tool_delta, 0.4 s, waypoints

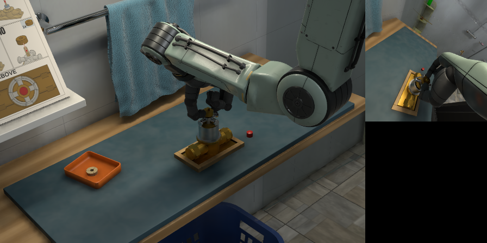R 26 692 1127, -1 100 1, 84 0 55, 9, tips 22 36 128, 24 75 130, 8 54 76, -13 52 67. Camera 814, -3 53 85, 100 6 0

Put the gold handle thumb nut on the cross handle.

R500499502500498488503t499497500i500501500m500500500r500500500
